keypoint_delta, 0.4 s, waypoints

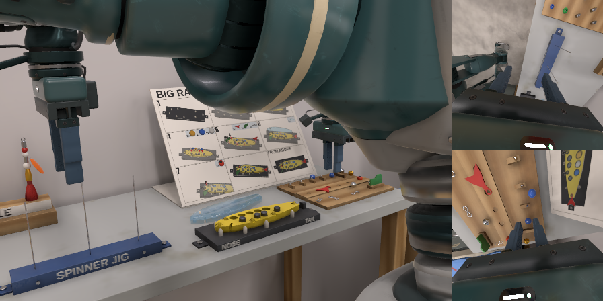R 277 300 1045, 0 100 0, -53 1 85, 23. L -216 140 520, 0 100 0, -53 0 85, 63. Base. Camera 341, -1 23 97, 100 3 0

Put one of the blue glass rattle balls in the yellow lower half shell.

R499516501500500499500500499 L500500500 B500500500
